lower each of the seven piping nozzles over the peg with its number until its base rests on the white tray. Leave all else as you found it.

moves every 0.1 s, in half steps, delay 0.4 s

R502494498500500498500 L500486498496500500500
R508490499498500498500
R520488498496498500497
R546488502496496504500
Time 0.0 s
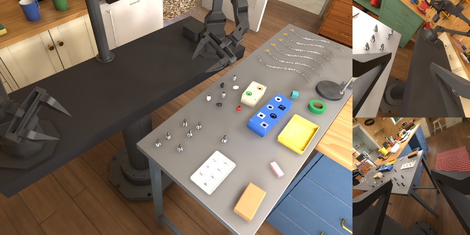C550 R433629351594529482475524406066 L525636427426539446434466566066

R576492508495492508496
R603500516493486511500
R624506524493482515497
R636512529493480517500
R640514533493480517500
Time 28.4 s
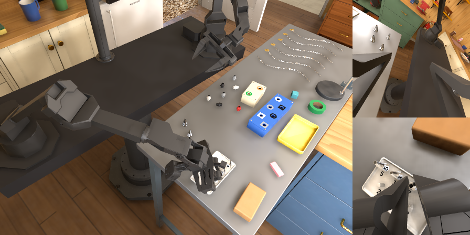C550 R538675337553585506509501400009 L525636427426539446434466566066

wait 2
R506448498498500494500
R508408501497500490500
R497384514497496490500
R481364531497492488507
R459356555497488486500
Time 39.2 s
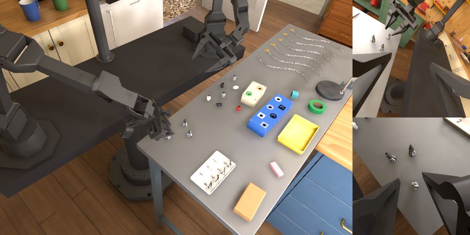C550 R500669378550585518534500406038 L525636427426539446434466566066

R498528500
R500526500500500498496
R500518500
R502512500
hold
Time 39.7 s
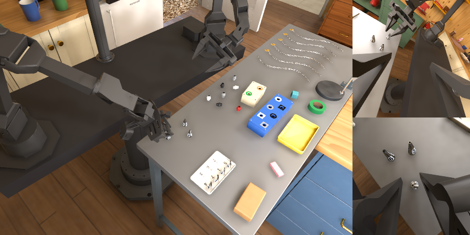C550 R499672378550585518534500406030 L525636427426539446434466566066

hold
R500500500
R500498500500500500497
R500498500500500500497
hold
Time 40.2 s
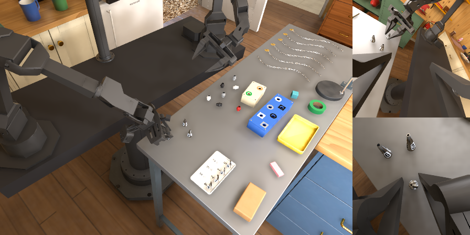C550 R499675378550585518534500406026 L525636427426539446434466566066

R502496500500502498496
R502496500
R502496500500502498496
hold
R500496500500500500496
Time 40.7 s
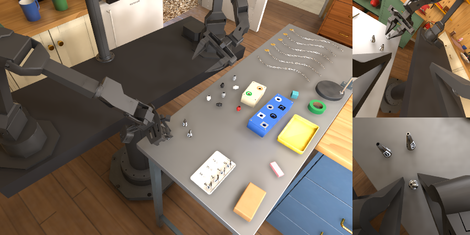C550 R499676378550585518534500406020 L525636427426539446434466566066

hold
R500496500500500500497
hold
R502496502500500498497
hold
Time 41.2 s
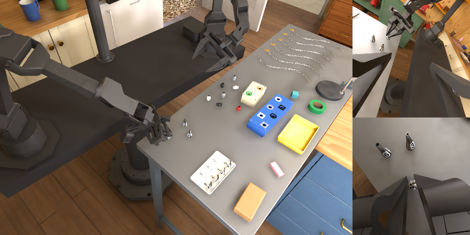C550 R499676378550585518534500406012 L525636427426539446434466566066

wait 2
R508460499498500494500
R514426497499500490500
R525396490499502488500
R542372479501504488500
R565382463503508490500
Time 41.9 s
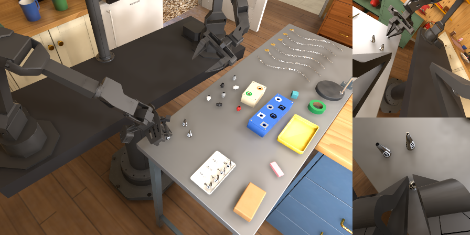C550 R499676378550585518534500406008 L525636427426539446434466566066

R584410449504512496500
R599436436506514498500
R606468428508514503500
R606478426506512502500
R600484428506512500500
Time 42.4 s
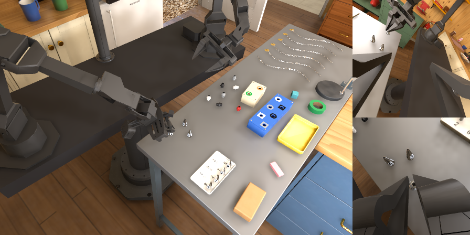C550 R503667376550585518532501405008 L525636427426539446434466566066

R591486435504512498500
R585488441504512498500
R579490446504510498500
R570490449504508498500
R560492455
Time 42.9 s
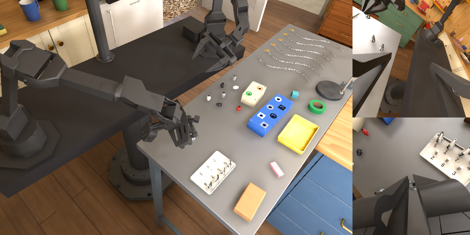C550 R520660366550585518525506403008 L525636427426539446434466566066

R551492462
R540494471
R530496480
R519498489
R510502495
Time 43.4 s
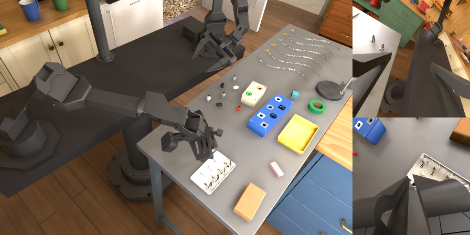C550 R536662355549585518518510402008 L525636427426539446434466566066

R504502498
hold
hold
hold
R504472500496500494500
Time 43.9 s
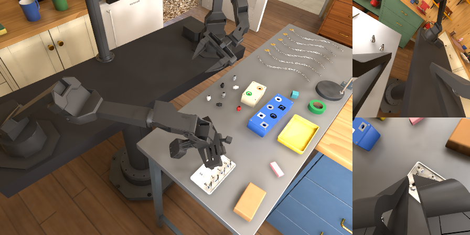C550 R541664352550585517518510402008 L525636427426539446434466566066

R506462500493500489500
R506470498489498489500
R508484501489498489500
R508508503491498491500
R506530504496500496500
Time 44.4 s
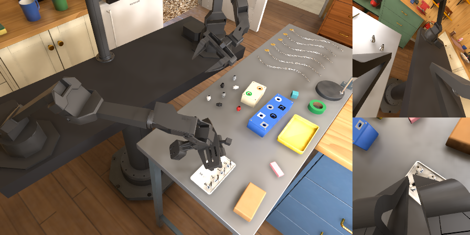C550 R541666352550585517517509402008 L525636427426539446434466566066

R504528504
R502522504
hold
hold
hold
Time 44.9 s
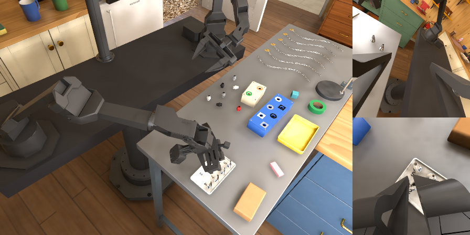C550 R541672352551585513518505402008 L525636427426539446434466566066

hold
R500500504500500500511
hold
hold
hold
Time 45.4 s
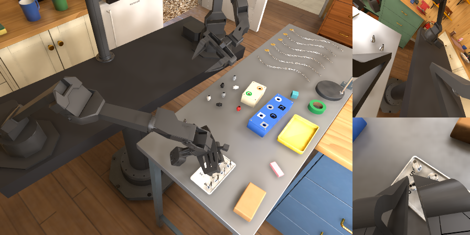C550 R542675352552585513517505402008 L525636427426539446434466566066

R502490502
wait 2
R506448500498500494500
R508410503497500490500
R499384512497496490500
R488366527497494488504
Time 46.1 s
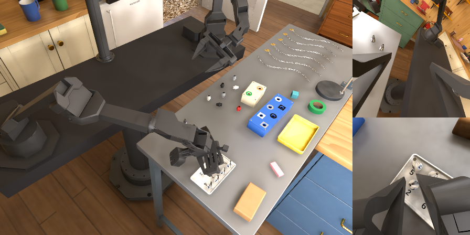C550 R541676352551585513517505402019 L525636427426539446434466566066

R476356552497488486500
R462366579495484484509
R448392602495480484500
R441410614495478484505
R436424619495478486500
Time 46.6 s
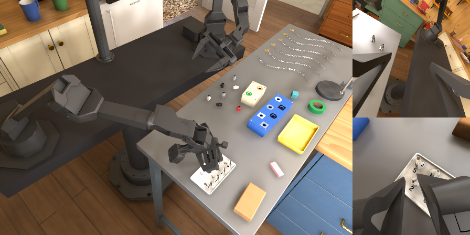C550 R539672354549586514519505402023 L525636427426539446434466566066

R434434617495478486504
R432444617495478486500
R433452611497478486500
R442464598
R454476579499490490500
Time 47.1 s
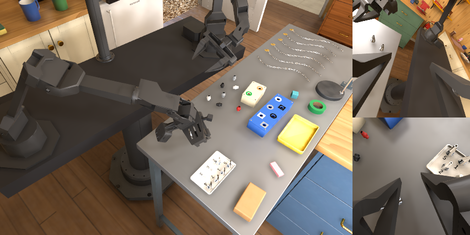C550 R528664372549585518531502405038 L525636427426539446434466566066

R470500554500494494500
R481518531500496498500
R493512513
hold
hold
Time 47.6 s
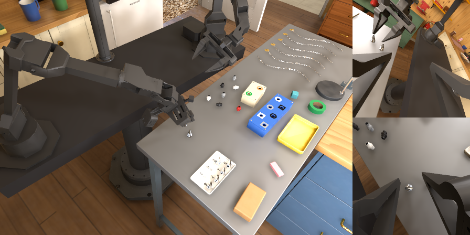C550 R516666390548585522542500409038 L525636427426539446434466566066

hold
R502506504500500498496
R502516504
R502526504500500498496
R502530504
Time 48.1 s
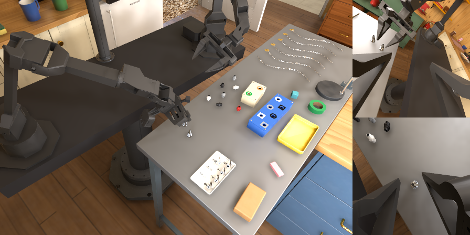C550 R514669392547585523543500410038 L525636427426539446434466566066

R502524504500500498496
R502518504
R502508504500500498497
hold
hold
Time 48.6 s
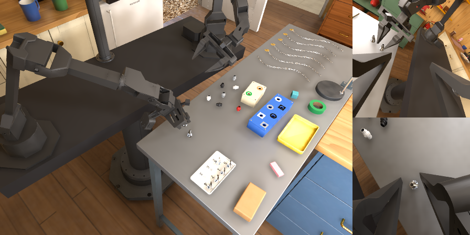C550 R514674392548585523543500410027 L525636427426539446434466566066

hold
R502496504500500498496
hold
R500496504500500498496
hold
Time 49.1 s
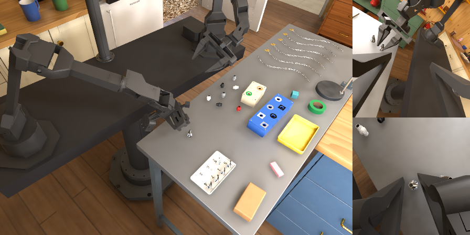C550 R514676393548585523542500409024 L525636427426539446434466566066

R500496502500500498496
hold
R502492502500500498497
hold
R502492502500498498497
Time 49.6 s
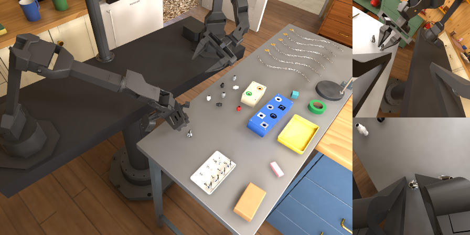C550 R514676393548585522542500409012 L525636427426539446434466566066

hold
hold
R502492502
hold
hold
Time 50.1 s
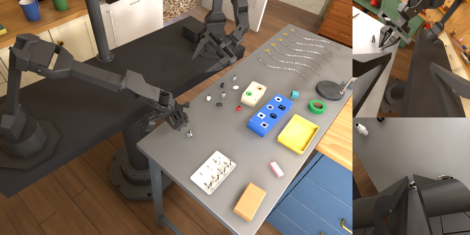C550 R514676393548585522543500410009 L525636427426539446434466566066

R506454500500500494500
R510418495501500490500
R515384483501504488500
R527358464501510486500
R539368433501516488500
R548402406500522494500
R558428382500524494500
R565450369500526496500
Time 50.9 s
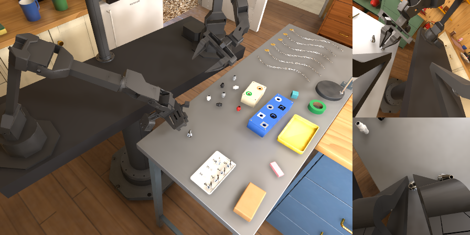C550 R514675393546586523543501410009 L525636427426539446434466566066

R567476363502528496500
R565484361502528498500
R563488367502526496500
R556494374500524496500
R549496392
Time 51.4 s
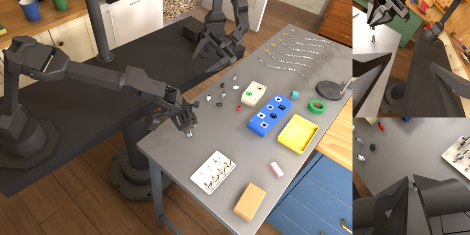C550 R522661377550585517531501405009 L525636427426539446434466566066

R539500413500510496500
R527506440
R515512465
R509506483
R509496493
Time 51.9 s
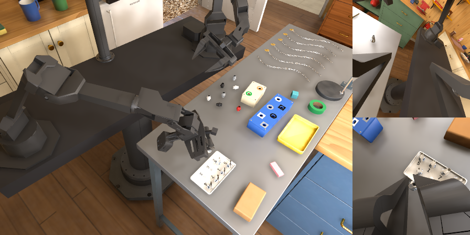C550 R533662353552585510516502401009 L525636427426539446434466566066

hold
hold
R502496496500500498500
R500510496
R500524496
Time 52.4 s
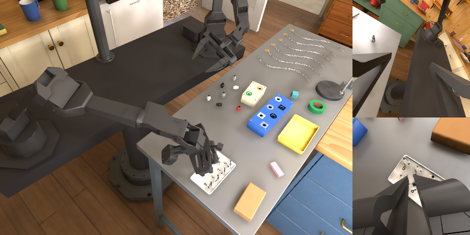C550 R536666346552585510514503401009 L525636427426539446434466566066

R498532496
R500534496
R500530498
R502522498
R502512498
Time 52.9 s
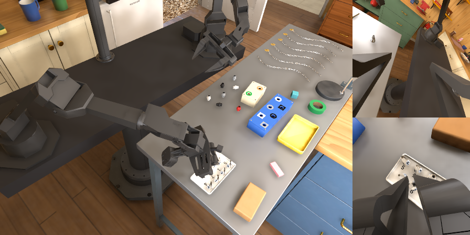C550 R536668346552585510514503401009 L525636427426539446434466566066

hold
hold
R500500498
hold
R500500498500500498511
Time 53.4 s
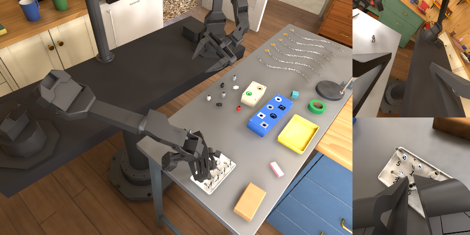C550 R535675346552585510514503401009 L525636427426539446434466566066

hold
hold
hold
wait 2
R506450496498500494500
R510412499497500490500
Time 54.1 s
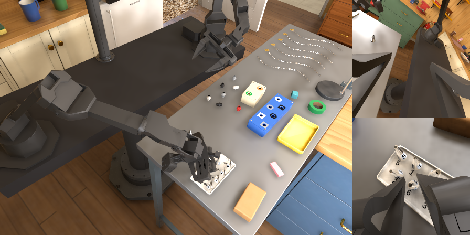C550 R535676346552585510514503401020 L525636427426539446434466566066

R503386510497496490500
R496366528497492490506
R485356557495486486500
R475362586495482484507
R459392607495480486500
R452416619495480486505
R448436622495480488500
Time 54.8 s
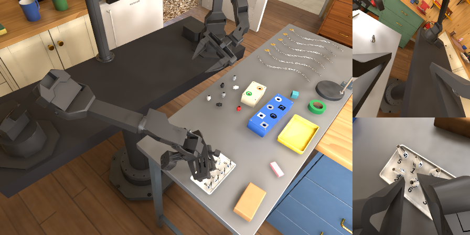C550 R534673347550586511515504401026 L525636427426539446434466566066

R446448620495480488500
R453460607497482488500
R463474587497486490500
R477498558498492494500
R487516535500496498500
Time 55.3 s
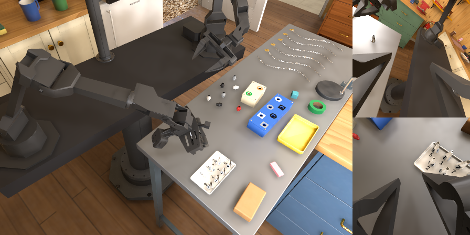C550 R526664365550585515527501404038 L525636427426539446434466566066

R495508518
R499500508
hold
hold
R502500502500500498497
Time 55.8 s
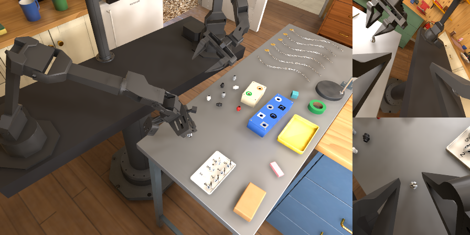C550 R519668380549585518535500406038 L525636427426539446434466566066

R502508500500500498496
R502518498
R504526498500500498496
R504526498
R504522496500502498496
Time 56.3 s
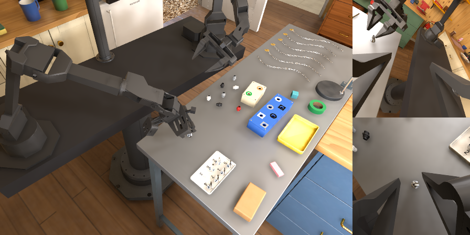C550 R518669381549585519535500406037 L525636427426539446434466566066

R502514498
R502508498
hold
R500500500
hold
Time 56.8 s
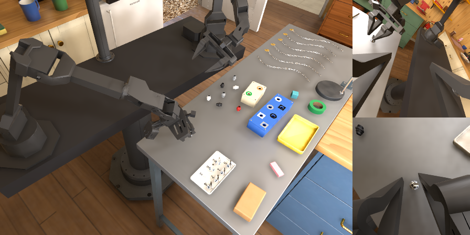C550 R519674381549585519535500406026 L525636427426539446434466566066

hold
R502494500500500498496
hold
R502492500500500498496
hold
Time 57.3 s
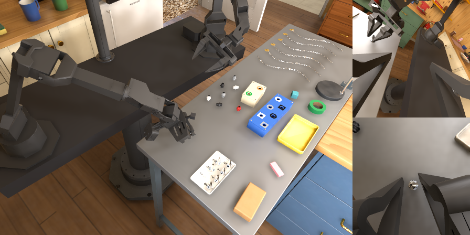C550 R518676380549585518534500406026 L525636427426539446434466566066

R502492500500500498496
hold
R502492500500500498496
hold
R502492500500500498497
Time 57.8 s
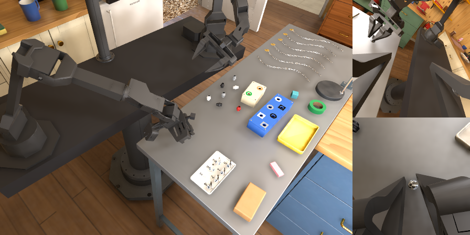C550 R518676380549585518534500406019 L525636427426539446434466566066

hold
hold
hold
R508454499499500492500
R513416493499502488500
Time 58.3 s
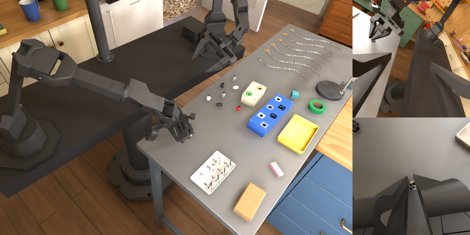C550 R518676380549585518534500406009 L525636427426539446434466566066

R516382481499506488500
R521356464499510488500
R532366430501516488500
R536400401501520492500
R538428375500524494500
R539450361500526494500
R540478357500526496500
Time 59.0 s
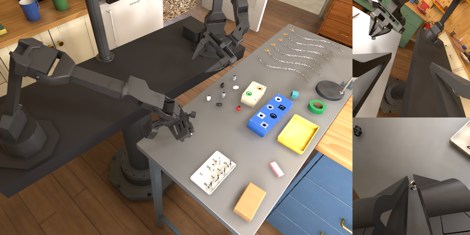C550 R519671379548586517532501405009 L525636427426539446434466566066

R537492359500526496500
R534498372500520494500
R529504394500514494500
R520510427
R513516457500504496500
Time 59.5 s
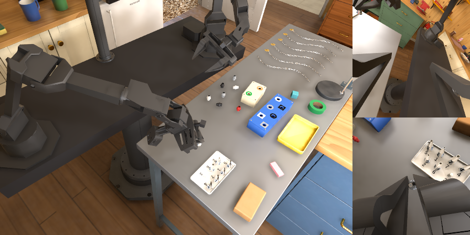C550 R525661358552585511519501402009 L525636427426539446434466566066

R508510479
hold
hold
hold
R506494498500500496500
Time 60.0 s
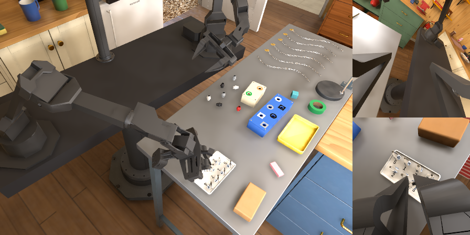C550 R529666340553585507510502400009 L525636427426539446434466566066

R504506500
R504520500
R502528502
R502532502
R502528502
